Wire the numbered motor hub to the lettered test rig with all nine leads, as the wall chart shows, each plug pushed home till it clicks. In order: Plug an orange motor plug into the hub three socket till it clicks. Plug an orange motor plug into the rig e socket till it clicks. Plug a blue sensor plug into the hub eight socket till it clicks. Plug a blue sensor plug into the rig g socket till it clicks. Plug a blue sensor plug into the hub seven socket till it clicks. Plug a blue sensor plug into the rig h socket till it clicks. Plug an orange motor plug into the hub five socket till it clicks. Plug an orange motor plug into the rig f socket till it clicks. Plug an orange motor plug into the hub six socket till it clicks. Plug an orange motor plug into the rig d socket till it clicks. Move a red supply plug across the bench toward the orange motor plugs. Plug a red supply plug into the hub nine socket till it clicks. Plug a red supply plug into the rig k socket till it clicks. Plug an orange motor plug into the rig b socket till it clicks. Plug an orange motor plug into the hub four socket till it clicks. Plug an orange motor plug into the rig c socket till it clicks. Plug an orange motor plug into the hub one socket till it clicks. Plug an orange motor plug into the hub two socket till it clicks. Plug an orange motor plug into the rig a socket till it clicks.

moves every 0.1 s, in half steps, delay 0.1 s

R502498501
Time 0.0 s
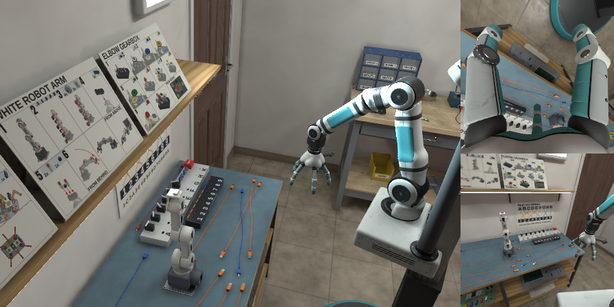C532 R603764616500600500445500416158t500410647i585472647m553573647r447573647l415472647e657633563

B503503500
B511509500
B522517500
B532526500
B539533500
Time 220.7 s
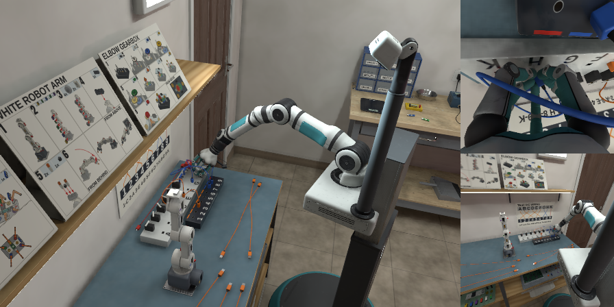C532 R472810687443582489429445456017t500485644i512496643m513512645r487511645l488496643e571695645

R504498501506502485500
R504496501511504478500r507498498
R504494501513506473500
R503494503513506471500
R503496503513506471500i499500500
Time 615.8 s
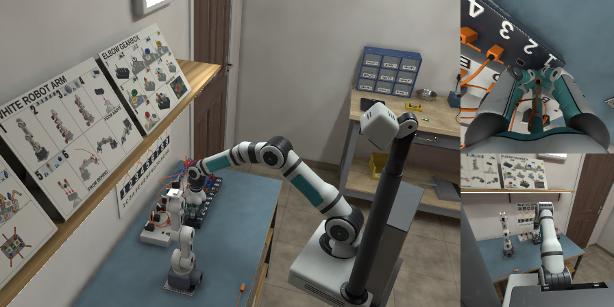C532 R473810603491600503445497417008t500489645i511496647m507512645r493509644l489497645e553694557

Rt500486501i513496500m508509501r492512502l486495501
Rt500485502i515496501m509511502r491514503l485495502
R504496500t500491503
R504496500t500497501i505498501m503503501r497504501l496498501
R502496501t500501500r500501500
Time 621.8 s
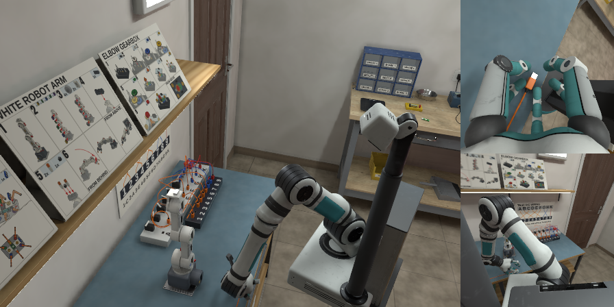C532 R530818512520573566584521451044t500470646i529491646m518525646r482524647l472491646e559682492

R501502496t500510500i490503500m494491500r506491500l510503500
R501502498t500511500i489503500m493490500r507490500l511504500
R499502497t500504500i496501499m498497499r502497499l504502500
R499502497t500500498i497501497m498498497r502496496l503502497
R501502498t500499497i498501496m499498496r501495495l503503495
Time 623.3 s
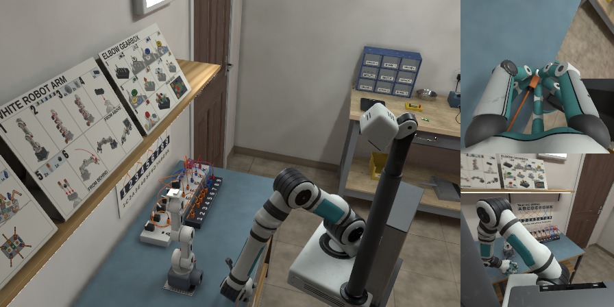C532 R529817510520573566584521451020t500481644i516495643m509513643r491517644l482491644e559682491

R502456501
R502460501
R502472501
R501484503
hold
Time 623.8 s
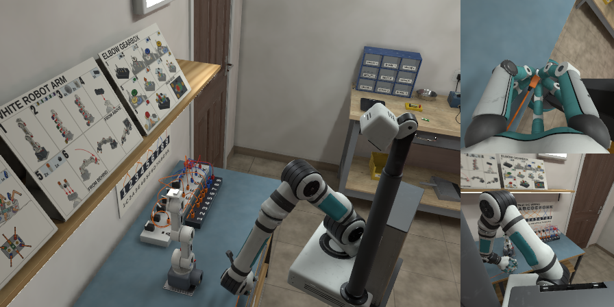C532 R529810510520573566584521451020t500481644i516495643m509513643r491517644l482491644e564677493

hold
R502500501
hold
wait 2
R501492515
R497486531t500502499i498501499m499498499r501494498l504505498
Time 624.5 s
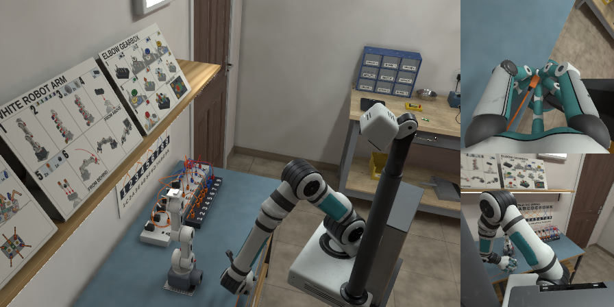C532 R529809511520573566584522451020t500481644i516495643m509513643r491517644l482491644e564677494

R496482543497500501500i497501499m498498499
R496480550
R494476564
R494470577497502501500m500499499
R498464589
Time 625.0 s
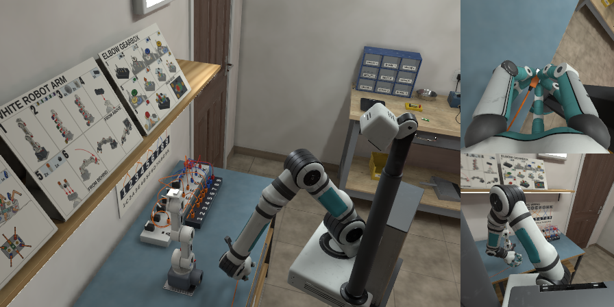C532 R527803529520575563584521449016t500483643i513496642m508511642r493516644l483491644e568671504

R502462600497502501500r500494498
R506462601497504503500
R508462600497506503500
R512462601497506503500
R515462600496506505500
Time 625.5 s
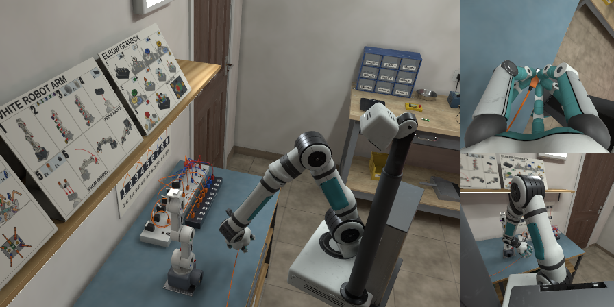C532 R528794554521577560581520445016t500483643i513496642m508511642r493516644l483491644e577664519

R519460600496506505500
R524460599495508507500
R524462599497510507500
R526462598497512507500
R528462599495512509500
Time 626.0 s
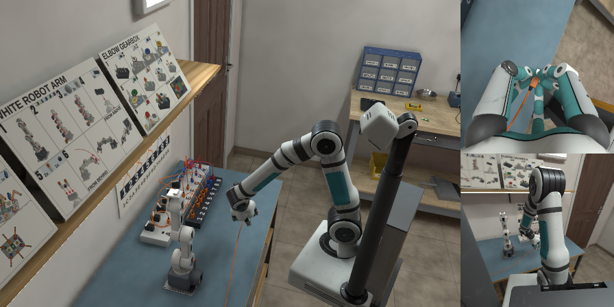C532 R534784581521581554575522437016t500483643i513496642m508511642r493516644l483491644e589660528

R530462600494512510500
R533462598494514510500
R531464596493516512500
R533466598494518515500
R532466600493518517500
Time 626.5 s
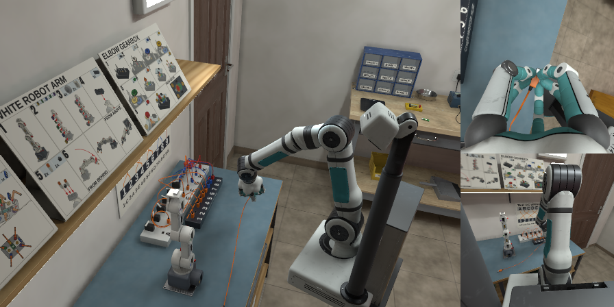C532 R542775608519587545562525426016t500483643i513496642m508511642r493516644l483491644e597658534

R530466600493520519500
R523470595493524523500
R514474585494524526500
R504476572494524526500
R489480556494524526500
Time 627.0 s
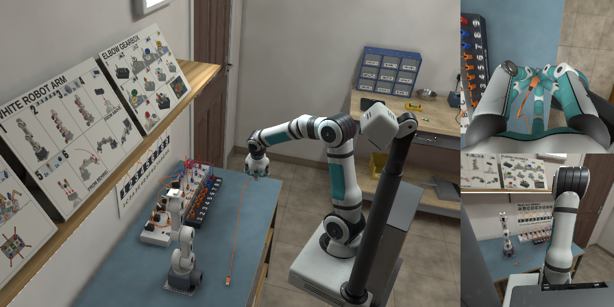C532 R545767634506594534536530411016t500483643i513496642m508511642r493516644l483491644e598660542

R478486541494524526500
R468490526494524528500
R460492515492524527500
R450494506492524527500
R441498497490524526500
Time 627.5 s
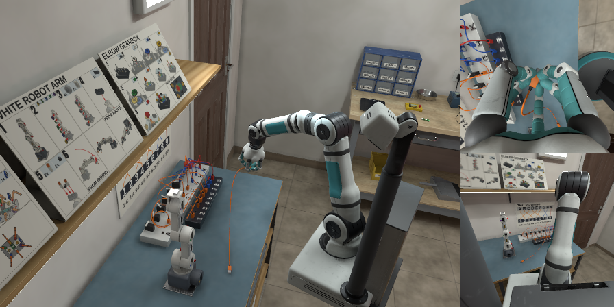C532 R535765639492596528510529405016t500483643i513496642m508511642r493516644l483491644e596662547

R436500488487524527500
R432502482487524527500
R428502476488524525500
R424506470486522525500t500501500i499500500m499499500r500493498l504505498
R421510467485522527500
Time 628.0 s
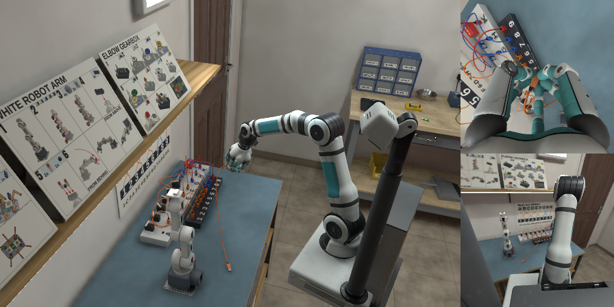C532 R515766634475595520482516403015t500483643i513496642m508511642r493516644l483491644e591664550

R420512463485522527500t500501500
R420518458484524526500t500501500i499501500m499499500l505505498
R417524453484524526500t500501500i499501500l505506498
R419534449484522524500t500501500i498501500m499499500r500493497
R426544448487522523500t500501500
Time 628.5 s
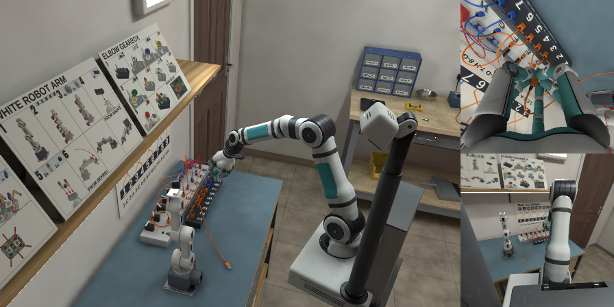C532 R491772622457589515459495409013t500485643i512496642m507510642r494516644l485491644e583668551

R437562452488520519500
R451578460490516515500
R470586471494510510500
R488586482498506506500
R497574490
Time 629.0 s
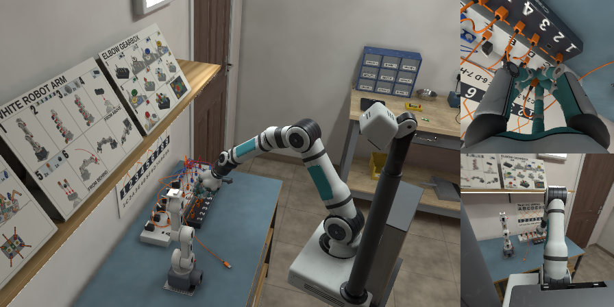C532 R479793612449585514449484416013t500485643i511496642m507510642r494516644l485491644e573675555

R504562495
R505546498500500500500
R504530500
R504514500
hold
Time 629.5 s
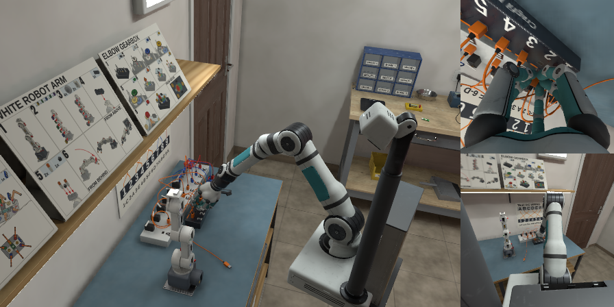C532 R479805612449585514449484416013t500485643i511496642m507510642r494516644l485491644e568680558

hold
hold
hold
hold
hold
R502498501
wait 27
R502504501500504500500
R501510503500508500500
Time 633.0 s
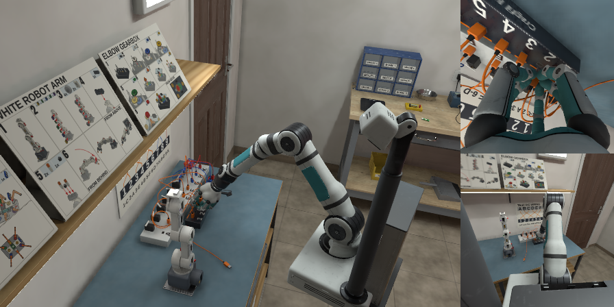C532 R479805612449585515447484417013t500485643i511496642m507510642r494516644l485491644e568680558

R501512503500506500500
R499508502500506500500
R497506501
R494504500
R494504500
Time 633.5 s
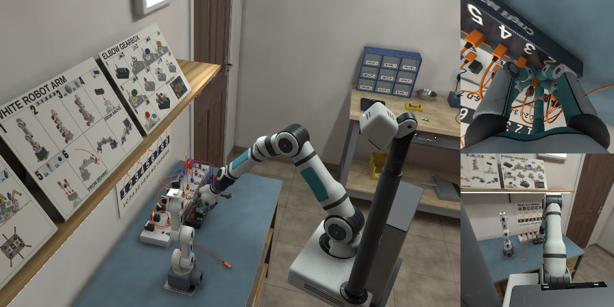C532 R478808612450585517444484419013t500485643i511496642m507510642r494516644l485491644e566682558

R494502500
R494502498
R496502499
R496502499
R496502500
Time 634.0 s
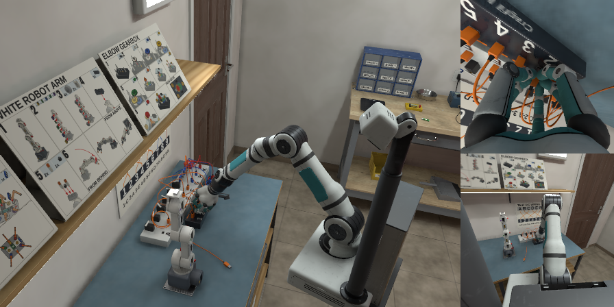C532 R476809612450585517444484419013t500485643i511496642m507510642r494516644l485491644e565683559

R499502502
R503502503
R504502501
R504504501
R504504500
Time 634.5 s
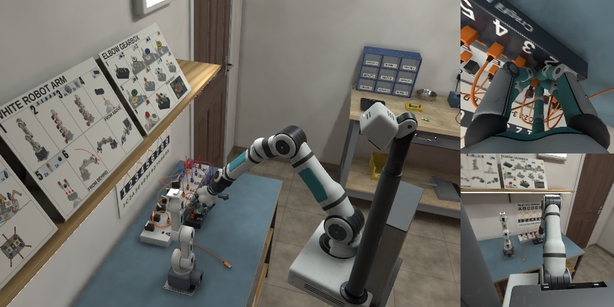C532 R476810613450585517444484419013t500485643i511496642m507510642r494516644l485491644e564684559

R505504498
R505502498498500495500
R507500498494500487500
R505498498492498482500
R507496498490500475500
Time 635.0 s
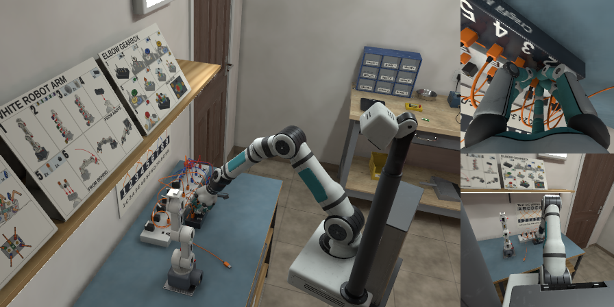C532 R477810612456589514443485419013t500485643i511496642m507510642r494516644l484491644e564684559

R507498498492500471500
R506498500492500471500
R506498502491498473500
R504500501491492473500
R504500501493490474500t500501500i498501499m499498499r501492497l506506497
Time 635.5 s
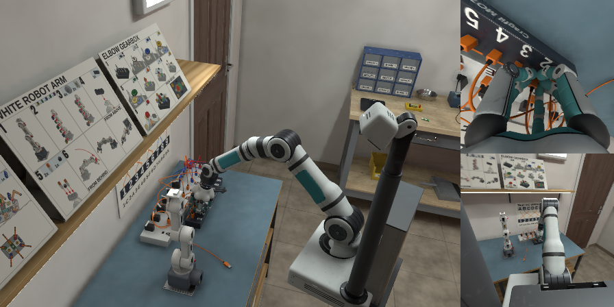C532 R478810612481598506443494418013t500485643i511496642m507510642r494516644l484491644e559690560

R504502501493492478500
R502502501495502485500l505506497
R505502498498514495500t500501500r500491497l505506497
R505502498500518500500
R505500498500518500500
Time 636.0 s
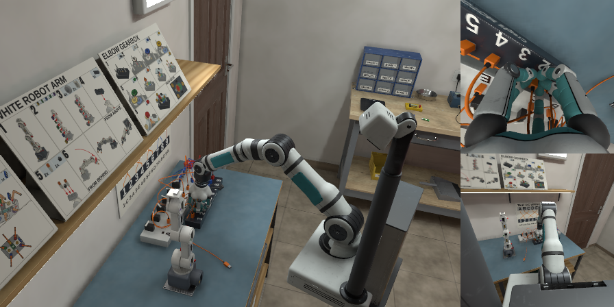C532 R479810612492600503438497422012t500486643i511496642m507509642r495516644l485491645e556694561

R503500499500508500500t500501499i498501499m498498499r500491497
R502500501500492500500
R502500501500486500500r500491497
Rt500501500
R502500501
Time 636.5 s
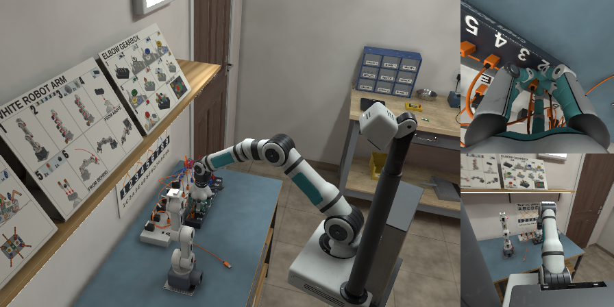C532 R479810612492600503440498420011t500487643i510496642m506509642r495515644l485491645e556694561

hold
Rl506507497
Ri498501499r501491497
hold
Rm498498499l506507496
Rt500502499
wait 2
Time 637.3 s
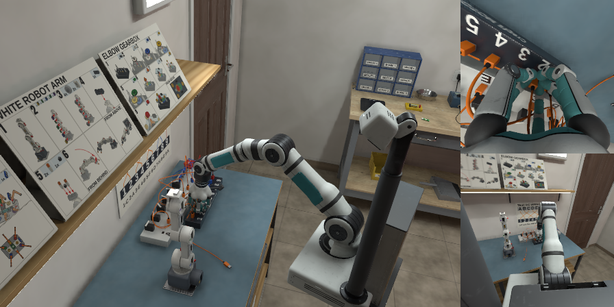C532 R479810612492600503440498420010t500487643i510496642m506509642r495515645l486491645e556694561

Rt500501500i497501499
Rm498498499
hold
Rt500502499m498497498l506507496
Rr501490496l507507496
hold
hold
Rm498497499
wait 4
Ri497502498
hold
Rr502491496l507506496
Rt500500501i500501500m500500499r501494498l504505498
Rt500495502i505499502m503505502r497499500l499503500
Rt500492503i510498504m506509504r494503502l495502502
Ri509498503l494502502
Rm504506502r493502502l495503501
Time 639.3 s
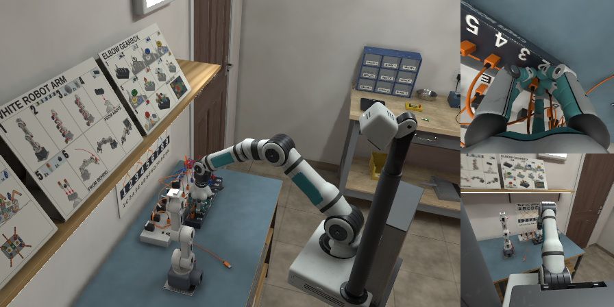C532 R479810612492600503440498420022t500480646i517495646m511515646r492518646l482491646e556694561

Rt500498500i503499501r494500501l496503501
Rr494499501l497503500
Rt500499500i501499500m501501500r494499500l497503500
R502496501t500498500i502499500m501502500r494500500l496503500
R504496500m501501500
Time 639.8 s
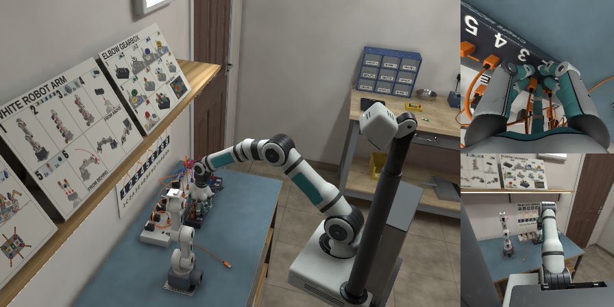C532 R479810612492600503440498420029t500478647i520493646m513518646r486520647l477493647e556694561

R507498498t500496500i504499500m502503500r494502500l495501499
R507498498t500498500i502499500m501501500r496500500l498501499
Rt500496500i505499500m503504500r496502499l496500499
Rt500496500i504499500r496503499l496499499
R495494502500498500500
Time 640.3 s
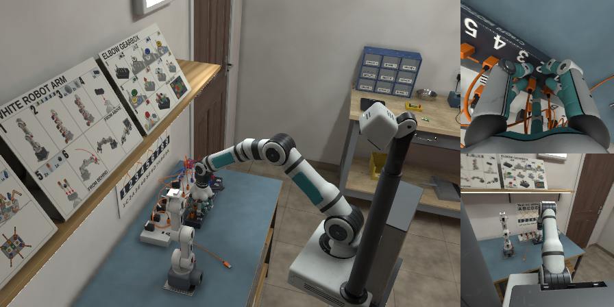C532 R480810611492600503440498420039t500473646i525492646m515521646r481522646l472493646e556693561

R483490506500494500500r499502500l500499500
R477490508500492500500r503500501l502499501
R478492507500494500500
R488492504500496500500r503499500
Rm499501500
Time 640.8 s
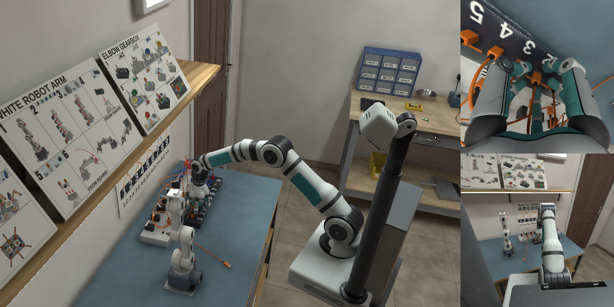C532 R475809613492600503444498417042t500471647i527491646m518522646r482524647l472491647e554696562

R497496501m498502500
R497498501499500502500t500501500i499500500m497501500r501499500l502500500
Rt500504500i496501500m495498500r503496500l505501500
hold
Rt500504500i495501500m496498500r503496500l505502500
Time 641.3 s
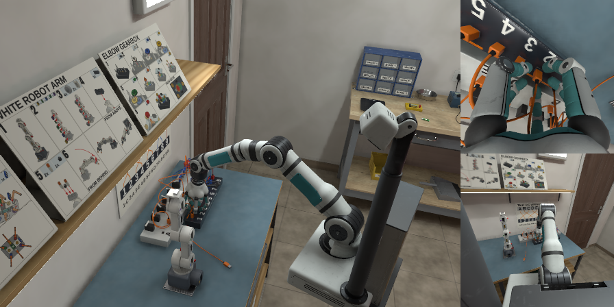C532 R475808613492600502444497417036t500474646i525492647m517519646r484521647l475492647e554697562

Rt500504500i495502500m496498501r503496500l505502500
Rt500504500i495502500m497498501r503496500l505502500
Rt500504501i495502500m497497501r503496500l505502500
Rt500504500i495502500m497496500r503496500l505502500
Rt500505500i495502500m496495500r503496500l506502500
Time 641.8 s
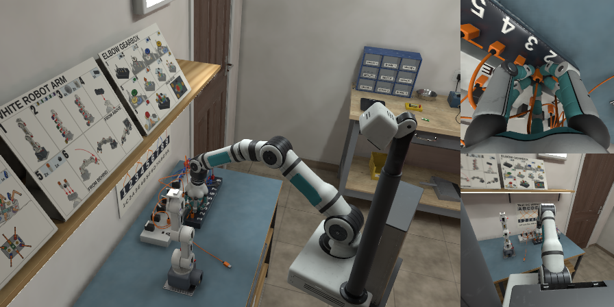C532 R474808613492600502444497417024t500480647i518494647m512516647r488516647l482494647e554697562

Rt500506500i495502500m496495500r503496500l506502500
Rt500505500i495502500m496495500r503496500l506502500
Ri499500500m496495500r504496500l506502500
Rt500500499m499499499r504495500l502500499
Rr504495499
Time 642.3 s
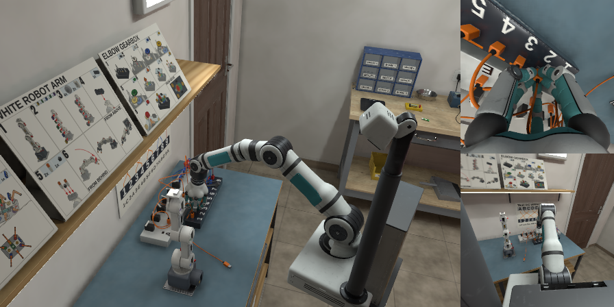C532 R474808613492600502444497417012t500485648i515496648m508512649r492511647l488496648e554697562

Rt500507497i491503496m494491495r504494496l510503495
Rt500518490i476507485m485479484r513483484l524508484
Rt500526483i465511472m478469471r520473472l535512471
Rt500528479i462512467m476467465r522470467l538512465
Rt500528480r521471468l537512466
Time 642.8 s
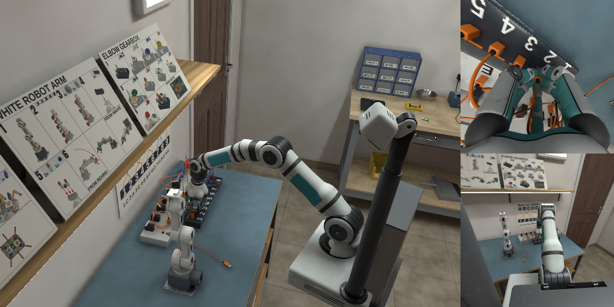C532 R475809613492600502444497417007t500487646i513496647m507510647r494508646l491497647e554697562

Rr521472469
R504498501
Ri463511468
hold
hold
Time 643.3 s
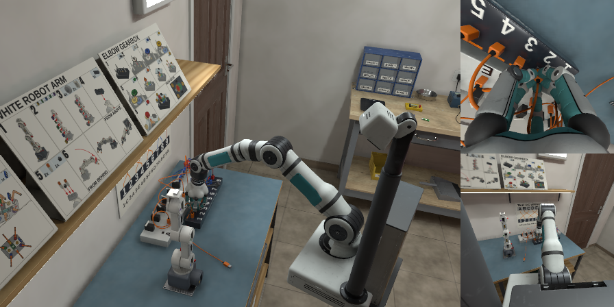C532 R475809613492600502444497417007t500487646i513497647m506511647r494508646l491497646e554697562

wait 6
R503500499
R503502499
R504504500
R504508500
R507512498
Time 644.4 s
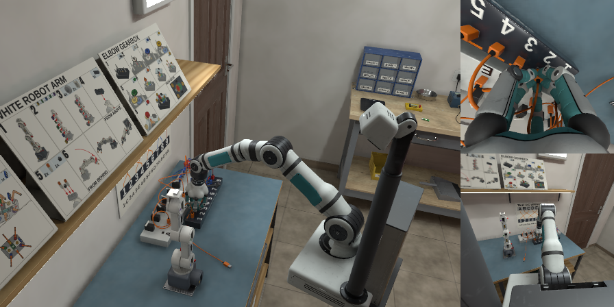C532 R475809613491600502444497417007t500487646i513497647m506511647r494508646l491498646e554697562

R507514498
R507516498
R508520497
R508520497
R510518497
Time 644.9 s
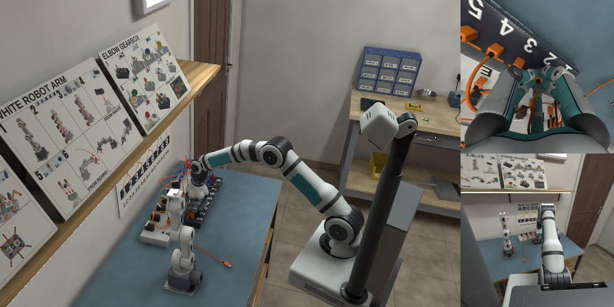C532 R475810613491600503444497417007t500487646i513497647m506511647r494508646l491498646e554697562

R510518497
hold
R508518497
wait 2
R504508500t500524483i466510471m479469469r519474472l533510470
R502500501500500500500t500511491i481505485m489482484r510487486l517505485
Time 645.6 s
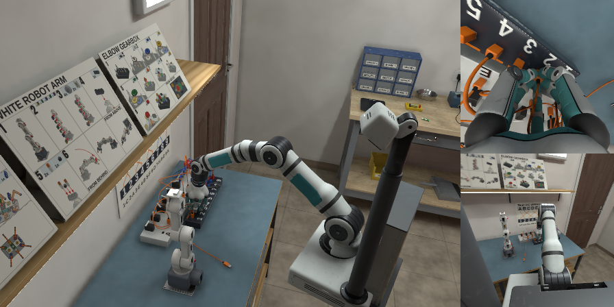C532 R475810613491600502444497417007t500487646i513497647m506511647r494508646l491498646e554697562

R502498501t500494499i502498497m503501496r497505498l495498497
Rt500487501i511495500m509510500r491513501l484495501
Rt500487501i513495501m510512500r490515502l483494501
R503494499t500490502m511513502r491513503l485495502
Ri505499501m509512502r496505501l494498501
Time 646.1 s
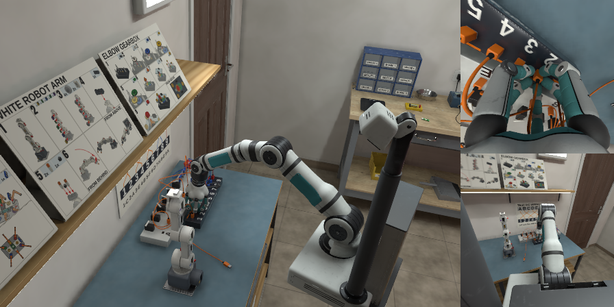C532 R475810613491600502444497417031t500476646i524492646m514516644r485521646l476492646e554697562

R502498501t500495502i501500501m507512503r500500501l499500501
R502498501t500495501i499501500
R502494501m501508502r501499500l502501500
R502488501t500496501m499505502
R500480500t500493502i502499500m499507502r498502500l498499500
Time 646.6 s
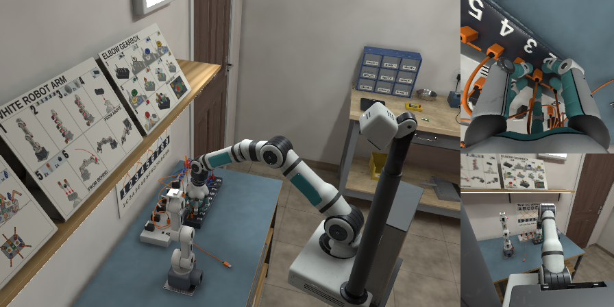C532 R475809613491600503444497417041t500473646i525492647m521525647r485521647l475492647e555696562

R500470500t500491501i505498500m500508501r496505500l494498500
R504460500t500491501m499507500
R521448495t500495500m498505500l496499500
R539438489t500502499m498498499r498502500
R546430488t500504499m498494499r499501500
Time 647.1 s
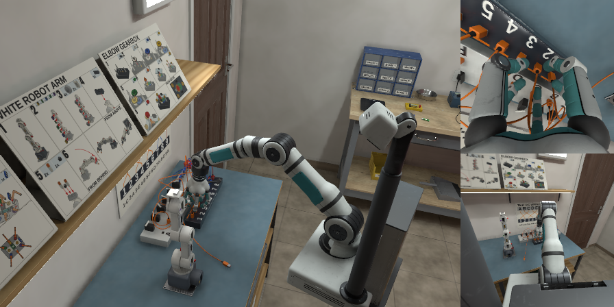C532 R478799612491600503444497417055t500464647i530490647m520532648r481526647l470490647e560688559

R548430486
R548430486t500502500
R547432488r500499500
R547432488
R544436487
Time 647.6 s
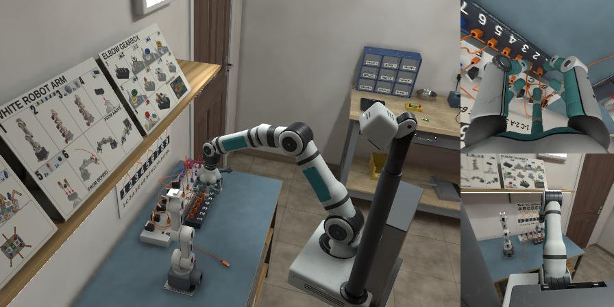C532 R491779608490599503444497417049t500468647i530490647m519527647r481526647l469490647e573674552

R529460492
hold
R502500501
hold
R503498497498502499500
